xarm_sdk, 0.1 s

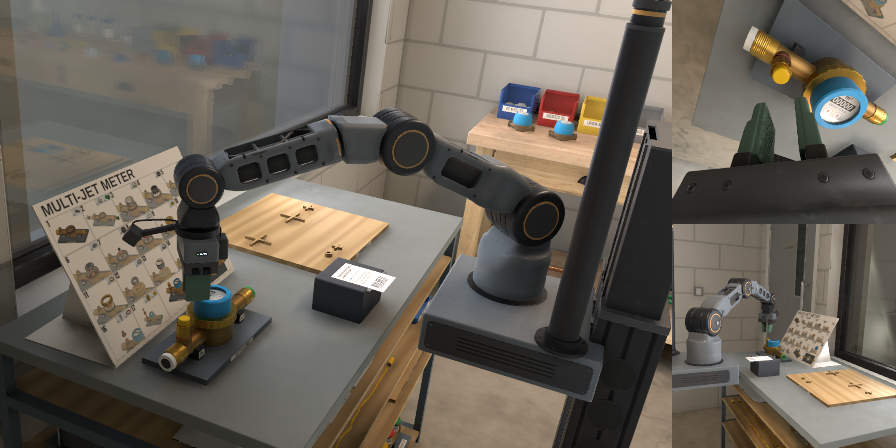R 516 416 152, 0 0 -100, 67 -74 0, 24. Base. Camera -25 1240 694, 32 -87 -38, -92 -39 10
arm.set_servo_cartesian([516.0, 416.0, 152.2, 180.0, -0.2, 42.3])
arm.set_gripper_position(215)
base.move(0.0, 0.0, 0.0)

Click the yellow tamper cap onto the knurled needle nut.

arm.set_servo_cartesian([500.1, 400.7, 196.1, 180.0, -0.2, 42.3])
arm.set_gripper_position(577)
base.move(-0.1, 0.0, 0.0)
